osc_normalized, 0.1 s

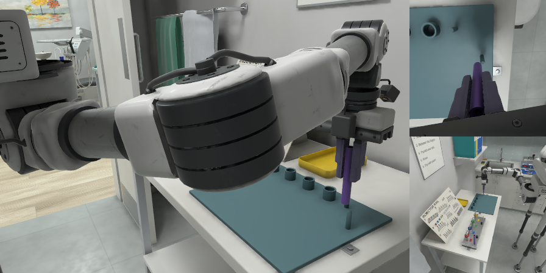R 673 -276 112, 0 0 -100, 4 -100 0, 14. Base. Camera 155 -544 370, 57 76 -32, 79 -61 -5

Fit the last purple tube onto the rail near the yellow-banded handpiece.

[-0.011, 0.138, 0.037, 0.000, 0.000, 0.000, 0.83, 0.000, 0.000, 0.000]
